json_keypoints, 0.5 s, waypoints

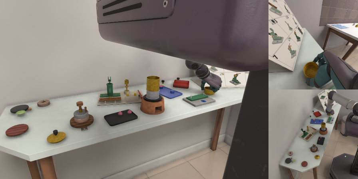R 450 -498 30, 40 -34 -85, -65 -76 0, 36, tips 15 11 124, 15 79 126, 6 44 68, -10 40 60, -21 40 54. Base. Camera -145 239 352, 85 -39 -36, -42 -91 0
{"arm": {"points": [402.3, -458.2, 132.1, 468.2, -477.2, 29.8, 432.0, -519.7, 29.5], "thumb": [14.9, 10.6, 124.5], "index": [15.0, 78.8, 125.7], "middle": [6.3, 43.9, 67.7], "ring": [-9.5, 40.4, 60.2], "little": [-20.7, 40.0, 54.3]}, "base": [0.0, 0.0, 0.000]}

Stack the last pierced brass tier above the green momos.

{"arm": {"points": [400.6, -458.9, 155.3, 462.6, -480.7, 52.9, 437.4, -513.1, 52.7], "thumb": [15.3, 24.4, 123.4], "index": [16.0, 66.0, 124.4], "middle": [6.3, 44.9, 62.7], "ring": [-10.4, 42.1, 55.7], "little": [-21.1, 41.0, 51.0]}}
